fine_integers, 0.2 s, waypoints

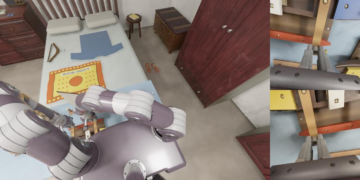R 305 204 100, 1 1 -100, -1 100 0, 17. L 305 362 102, 0 1 -100, 0 100 1, 17. Base. Head -18 60. Camera 0 -22 912, 48 -15 -86, -31 -95 0
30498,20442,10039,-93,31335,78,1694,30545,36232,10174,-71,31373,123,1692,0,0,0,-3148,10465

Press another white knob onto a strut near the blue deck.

30217,20099,8093,-99,31461,19,0,30350,36071,8493,-31,31407,-10,13,-5,-80,-4,-3146,10465
